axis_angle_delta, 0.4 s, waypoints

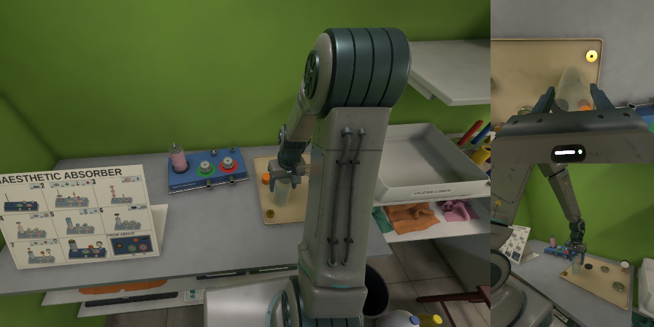R 455 -61 92, 0 1 -100, -3 100 1, 69. Base. Camera 3 138 723, 67 -10 -73, -15 -99 0

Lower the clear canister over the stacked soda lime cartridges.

position: 0.0 0.0 0.0; rotation: -0.13 -0.99 -0.03 0.1; gripper: 2.9
base: 0.0 0.0 0.0
